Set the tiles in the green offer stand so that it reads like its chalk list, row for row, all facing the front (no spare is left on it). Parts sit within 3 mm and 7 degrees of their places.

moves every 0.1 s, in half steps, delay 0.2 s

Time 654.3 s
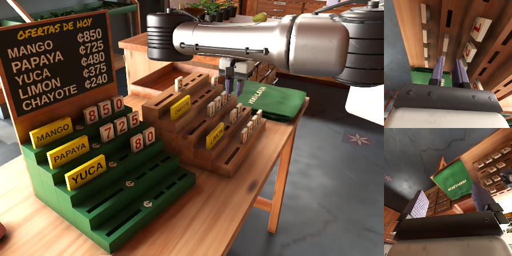C529 R613535517500600500422500437094e692504533 L535601496500600500412500547022e491540431

L502516502
hold
hold
hold
L500524500
L500550500500500498500
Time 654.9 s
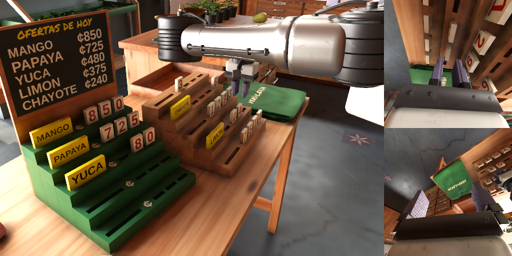C529 R613535517500600500422500437094e692504532 L538604499500600500411500546022e492542433

L502556500
L500548500500500500478
L500532500
L500516500
hold
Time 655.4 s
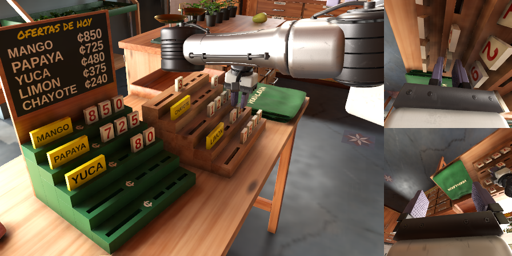C529 R613535517500600500422500437094e692504532 L538616499501600500411501546022e494550433

hold
hold
hold
hold
L500478500
L498452498
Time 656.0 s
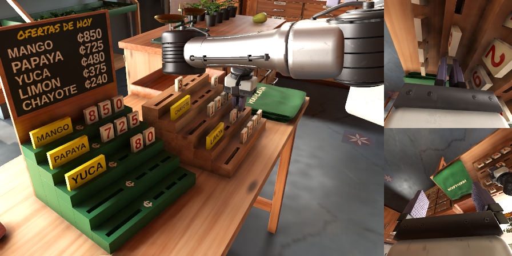C529 R613535517500600500422500437094e692504532 L538617499500600500411500546009e494550433

L490426494500502500500e484452493
L482412486500506500500
L462418468498506500500
L444438451498506500500
L431454440500506500500
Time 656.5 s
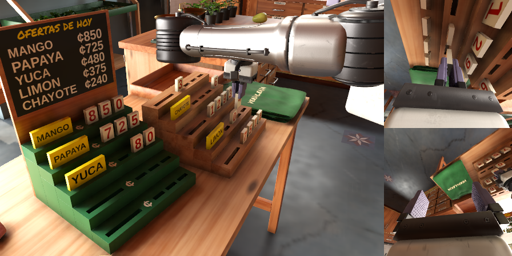C529 R613535517500600500422500437094e692504533 L536600497500600501413500549009e489539429

L426466435500506500500
L426474435e458476413
L425480433498504500500e464480412
L425484431498506500500e470484412
L424488429
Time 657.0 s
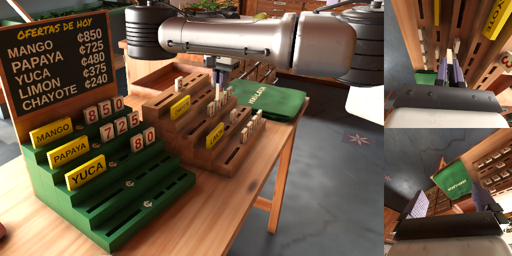C529 R613535517500600500422500437094e692504532 L516589480500600500415500553009e477532406

L426490429500504500500
L426492429
L424496429500504500500
L424498429
L426500429500502500500e499490414
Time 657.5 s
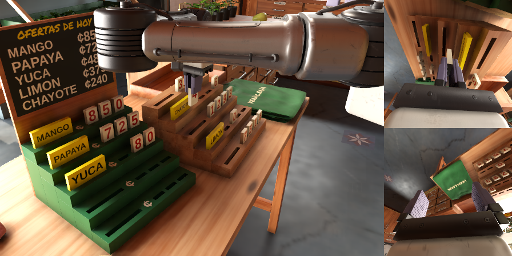C529 R613535517500600500422500437094e692504532 L496586460500600500417500556009e472531379

L426500429e506492417
L424498427498502502500e509498420
L424500429498504500500e512502426
L425504431e514500433
L425512433
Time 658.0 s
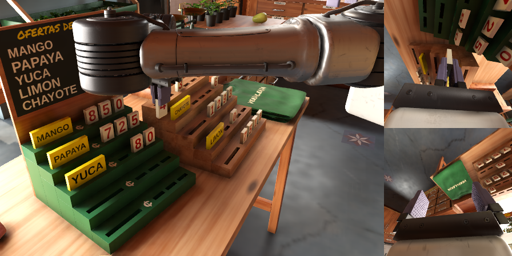C529 R613536517500600500422500437094e692504532 L475586440500600500419500559009e473530357

L431532440500502502500
L444552451
L467562473
L485564489
L496550499
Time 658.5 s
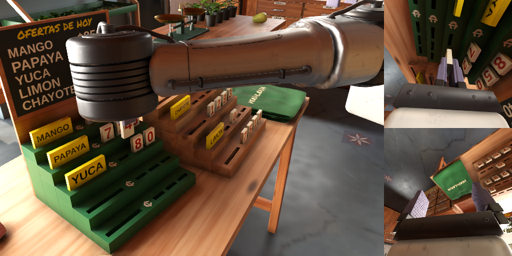C529 R613536517500600500422500437094e692504533 L457594424500600500420500560009e476533346

L500532500
L500516500
hold
hold
hold
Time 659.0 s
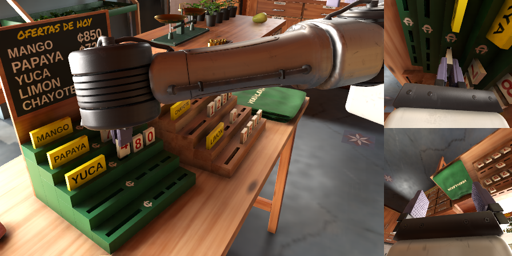C529 R613535517500600500422500437094e692504533 L456604423500600500420500560009e476535347

L500502500
L500506500504498499500
L500508500
L500510498
L500512500
L500512500
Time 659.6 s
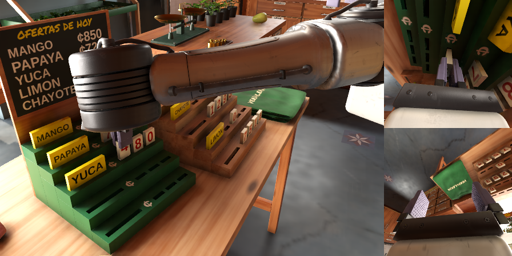C529 R613535517500600500422500437094e692504533 L456606423500600502419499559009e476536347

L500510500
L500510500
L500510500
hold
hold
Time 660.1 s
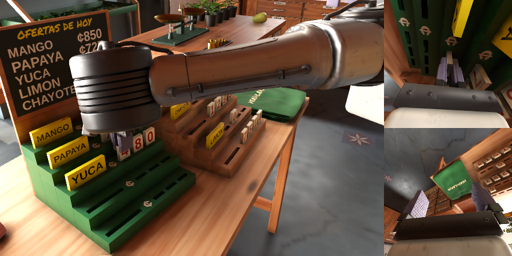C529 R613535517500600500422500437094e692504533 L456609423500600502419499559009e476536347

L500500500500500500513
hold
hold
hold
hold
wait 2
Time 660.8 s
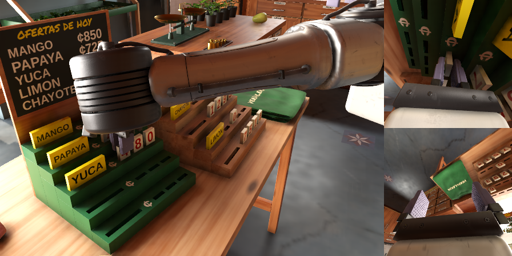C529 R613535517500600500422500437094e692504533 L456609423500600502419499559022e476536347

hold
hold
hold
hold
L502478500
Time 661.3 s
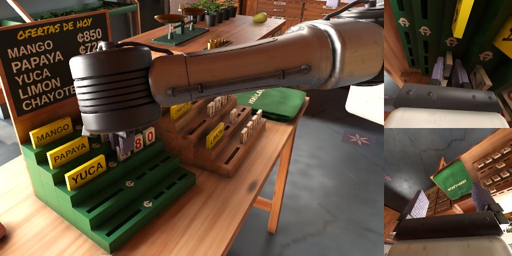C529 R613535517500600500422500437094e692504533 L456609423500600502419499559022e476536347

L507458503
L530448516500496500500
L560452529500492500500e496484509
L577458542500492500500e492482520
L582468545498492500500
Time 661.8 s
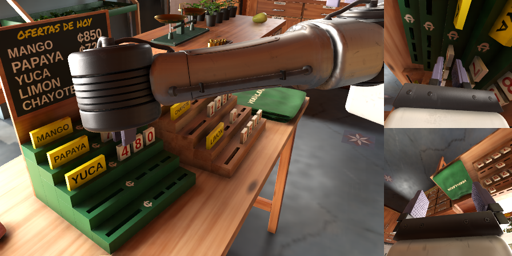C529 R613536517500600500422500437094e692504533 L463599426500600502418499557022e476534347

L587478548498492500500
L587490550500494498500
L587502550500494498500
L587510548498494498500
L587514548500494498500e493506576
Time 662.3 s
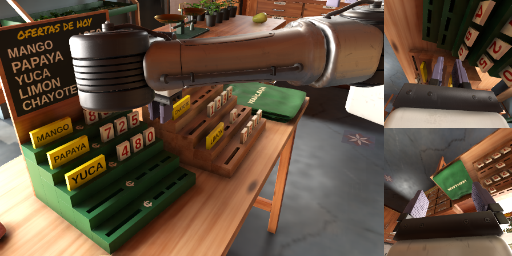C529 R613535517500600500422500437094e692504533 L484594438500600501414499552022e473533360

L587514548500496500500
L585510548500496500500
L580510547
L564518539500498500500
L545530527
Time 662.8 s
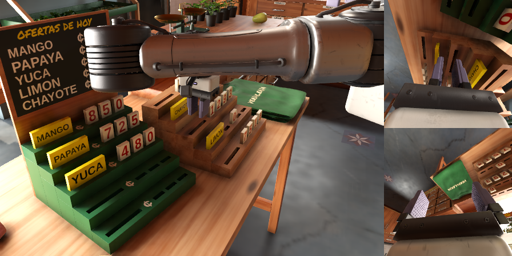C529 R613535517500600500422500437094e692504533 L508597452500600500412500547022e472536382

L523532513500498498500
L507526505
L500514500
hold
hold
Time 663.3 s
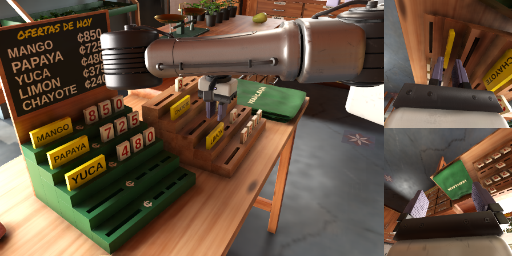C529 R613535517500600500422500437094e692504533 L516604457500600500411500546022e473541389

L500526500
L500550500e504518507
L502556500
L498548500502500502478
L498532498
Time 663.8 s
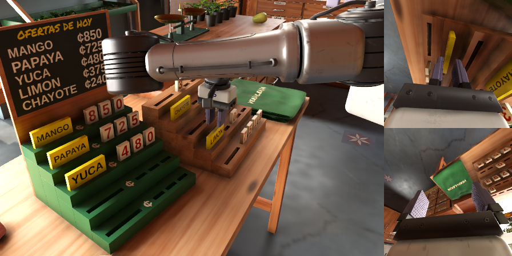C529 R613536517500600500422500437094e692504532 L517611457500600500411500546022e474544391

L500514500
L500504502
L500502500
hold
hold
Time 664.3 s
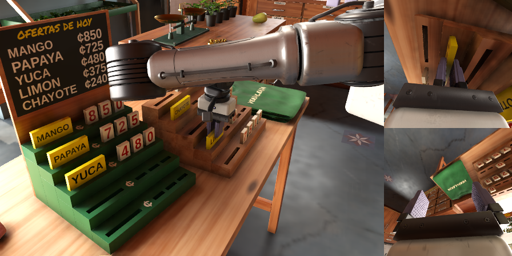C529 R613535517500600500422500437094e692504532 L516617457500600501411499546010e474547391

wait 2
L500478500
L497454497
L481438482500502500500
L463434463500504500500
L447448446500506500500
